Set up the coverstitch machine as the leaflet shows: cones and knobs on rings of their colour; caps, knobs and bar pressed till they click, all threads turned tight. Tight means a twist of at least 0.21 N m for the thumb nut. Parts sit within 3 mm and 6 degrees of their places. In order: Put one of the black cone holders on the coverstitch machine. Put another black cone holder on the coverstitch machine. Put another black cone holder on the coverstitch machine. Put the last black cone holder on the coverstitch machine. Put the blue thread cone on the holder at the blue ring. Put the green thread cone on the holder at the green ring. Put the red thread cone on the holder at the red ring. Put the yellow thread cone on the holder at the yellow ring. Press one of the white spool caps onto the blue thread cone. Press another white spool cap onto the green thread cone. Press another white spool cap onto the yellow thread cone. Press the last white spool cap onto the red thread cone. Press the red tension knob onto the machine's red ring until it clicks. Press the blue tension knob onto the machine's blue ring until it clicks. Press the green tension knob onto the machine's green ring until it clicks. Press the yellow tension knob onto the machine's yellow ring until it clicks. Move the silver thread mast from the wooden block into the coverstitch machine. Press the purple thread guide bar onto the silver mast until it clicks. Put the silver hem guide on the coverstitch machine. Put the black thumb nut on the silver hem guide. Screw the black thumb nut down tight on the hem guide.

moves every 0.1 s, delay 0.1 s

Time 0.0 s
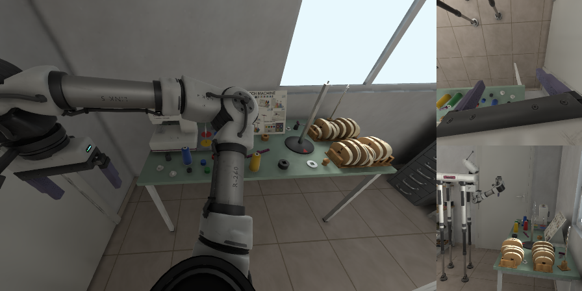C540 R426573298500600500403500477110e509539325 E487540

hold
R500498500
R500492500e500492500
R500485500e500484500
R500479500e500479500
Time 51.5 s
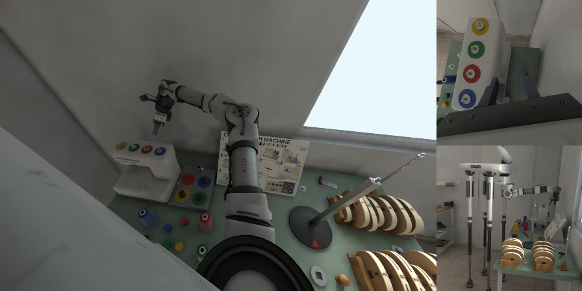C546 R422617392451587494486500599046e516564334 E529546

R496518519499515505500
R495524517500515506500
R494530516501514506500
R493534513501510505500
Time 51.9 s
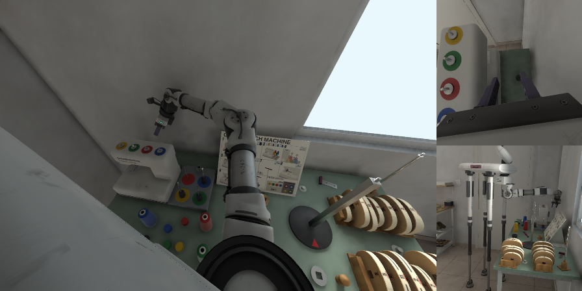C546 R420626400444582504508500600046e517570335 E529546

R494536510501505503500
R496541507500503502500
R498548504
R500551502501502501500
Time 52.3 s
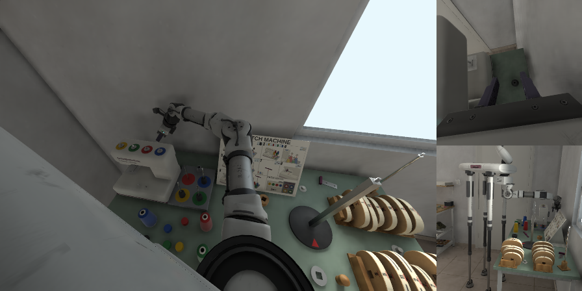C546 R418643404441580509516501599046e514582335 E529546

R500550501
R500542501500501500500
R499532500500501500500
R500518500
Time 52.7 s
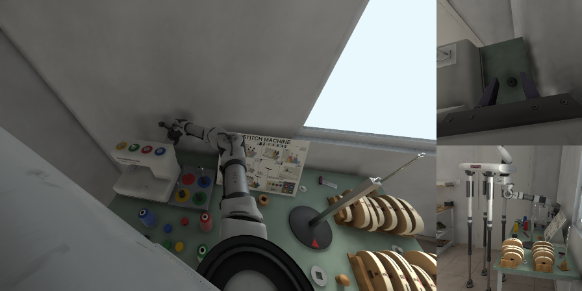C546 R418663405440580510517501598046e511593334 E529546

R500508500
hold
hold
hold
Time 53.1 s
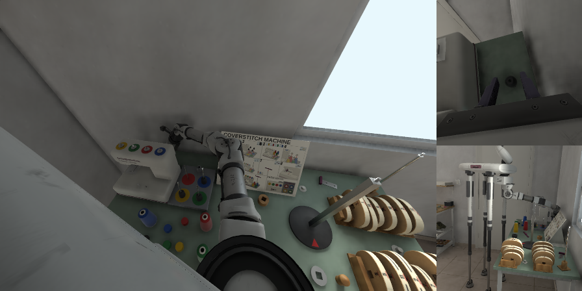C546 R418667405440579511518500598046e510595334 E529546

hold
hold
R501508498
R502516497
R502522498
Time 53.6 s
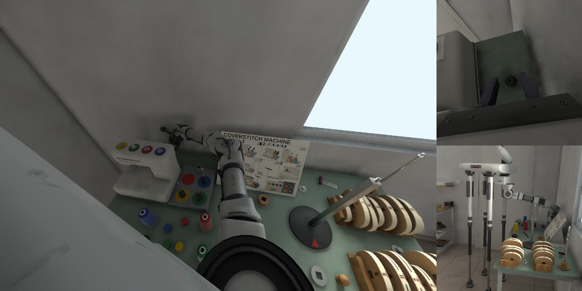C546 R418670404440579511518500598046e510596333 E529546

R501522499
R500517499
R500511500
R500506500
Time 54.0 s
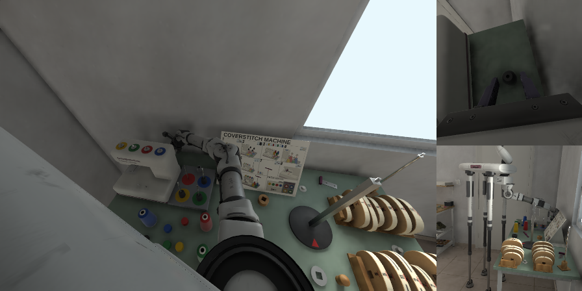C546 R419678404440579511518500598046e508601332 E529546

hold
hold
R500500500500500500475
hold
hold
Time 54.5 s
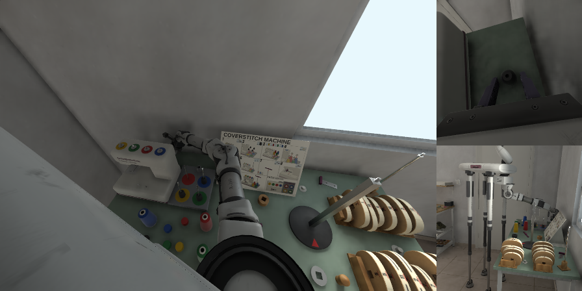C546 R419678404440579511518500598039e508602332 E529546

hold
hold
hold
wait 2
R500486500
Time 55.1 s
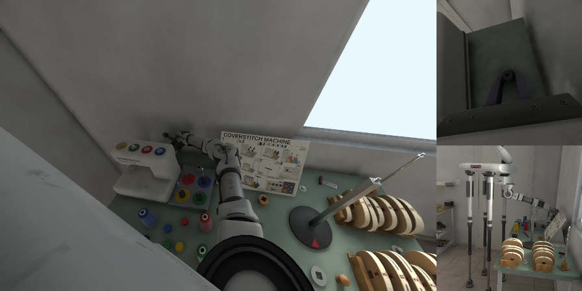C546 R419678404440579511518500598027e508602332 E529546

R500471500
R500457501
R500449500e511466507
R500445500500498500500e510463505
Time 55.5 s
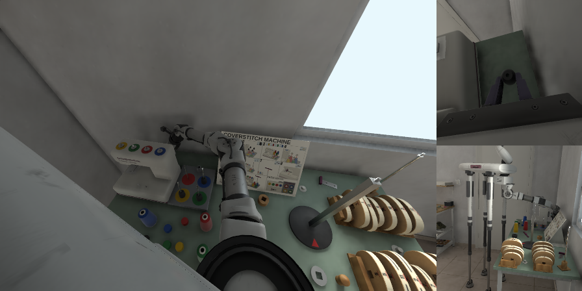C546 R418661404440579511518500598027e513590334 E529546

R500445499
R499444499499498500500
R499445499499498500500
R500450497500497500500
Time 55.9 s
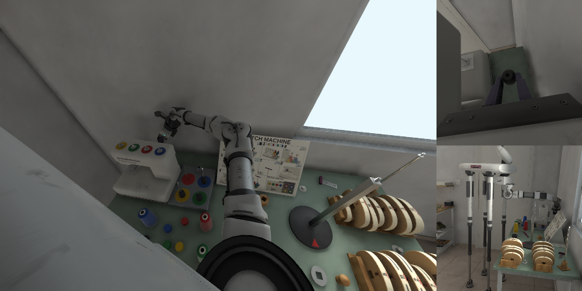C546 R418637403440579509515500599027e516576335 E529546

R501457494500495500500
R504468489500493500500
R508477484500491500500
R518479476500488500500
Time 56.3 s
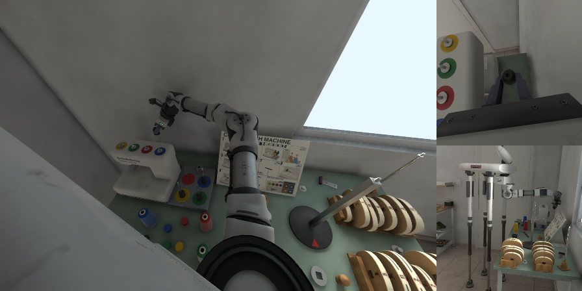C546 R420622399440580503505500600027e520569334 E529546

R527478468500484500500
R533478463500482500500
R537480461499481500500
R540486461499480500500
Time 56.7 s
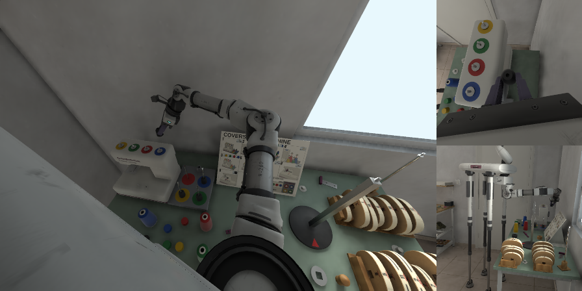C546 R434613383441580489480499598027e536565330 E529546

R540492462499480501500e533500488
R538501465499480500500
R535508468499480500500
R528516474499480500500
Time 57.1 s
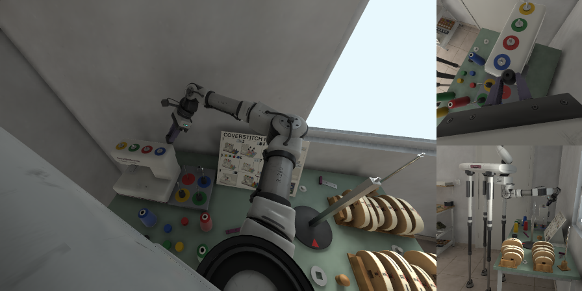C546 R450612368447580472453500588027e549567325 E529546

R522522479500480500500
R517527484500480500500
R513530488500481500500
R508532491500482500500
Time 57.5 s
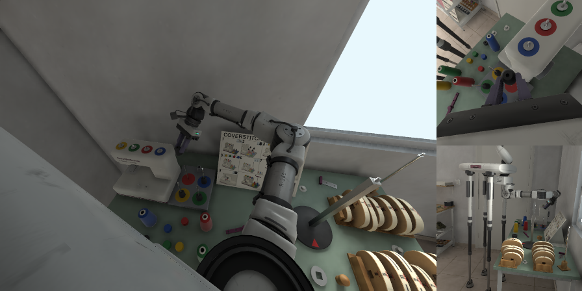C546 R458623361457579457429500570027e550575325 E529546

R506531493500483500500
R503526496500487499500
R502519498500492499500
R501511499500496500500
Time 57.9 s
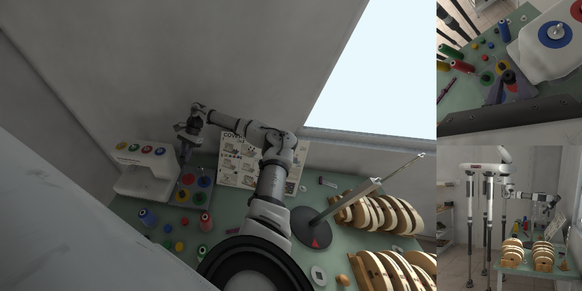C546 R460635358467580449417500555027e545581328 E529546

R501505500
R500501500
hold
hold
hold
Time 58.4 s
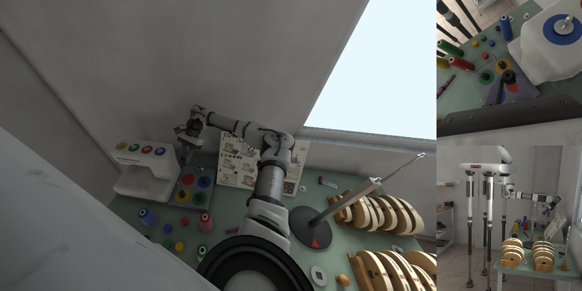C546 R460636358467579449416500554027e545582328 E529546

hold
R500504501501500501500
R501508502502500501500
R501509501502500501500
R500509501e500502500
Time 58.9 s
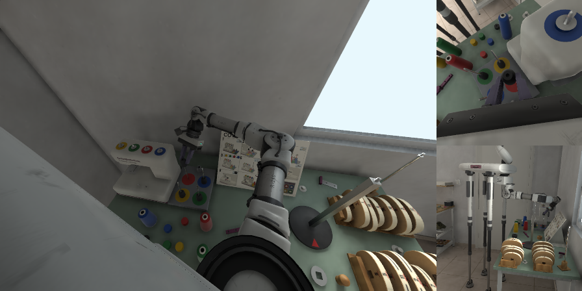C546 R460638359466580450416498554027e546582327 E529546

R500510500e500500500
R500512500e499505500
R500519500e498511500
R500527500e497514500
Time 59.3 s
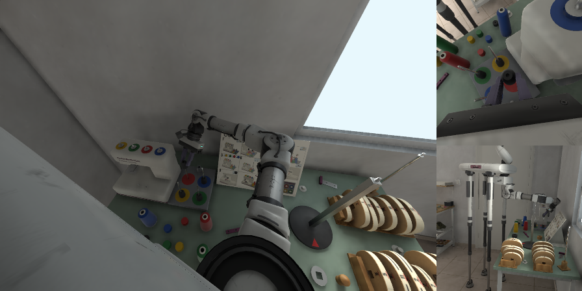C546 R460645359466580451416498554027e545585327 E529546

R500533500e496516500
R500535500
R500535500
R500534500
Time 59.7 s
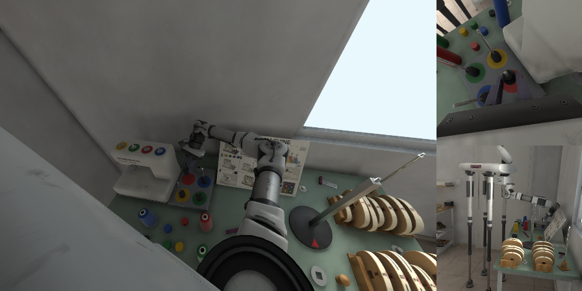C546 R460659359466580451416498554027e543593327 E529546

R499530500
R499524500
R500517500
R500512500
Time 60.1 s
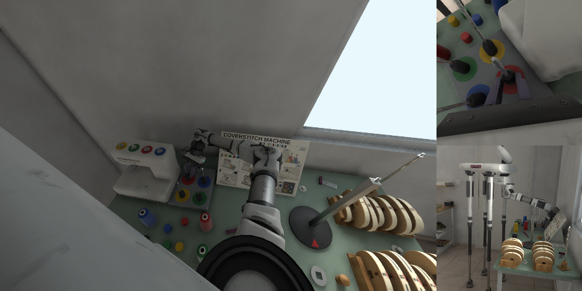C546 R460670359466580451416498554027e541599327 E529546

hold
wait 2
R500500500500500500514
hold
hold
